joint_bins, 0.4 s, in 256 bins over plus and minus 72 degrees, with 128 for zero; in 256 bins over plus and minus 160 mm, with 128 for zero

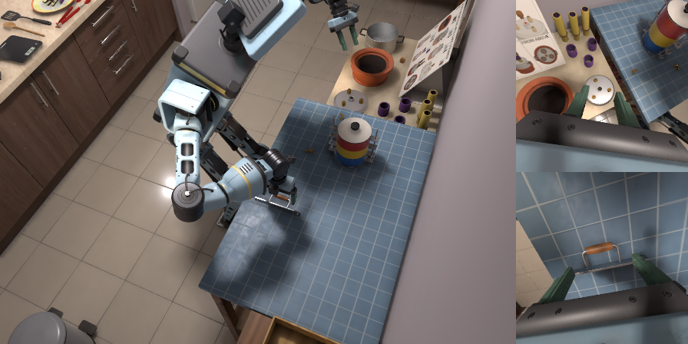R joints 111 68 -93 128 -98 84 -29, 396 -297 51, 0 0 -100, 100 0 0, 104. L joints 119 99 -80 127 -78 61 -9, 429 397 203, 50 -36 -79, -58 -81 0, 46. Torso joints 386. Base. Camera 764 -1016 1376, -30 49 -82, 91 41 -9

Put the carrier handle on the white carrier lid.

126 128 127 127 126 126 128 241 128 128 128 128 128 128 128 105 128 128 128 128
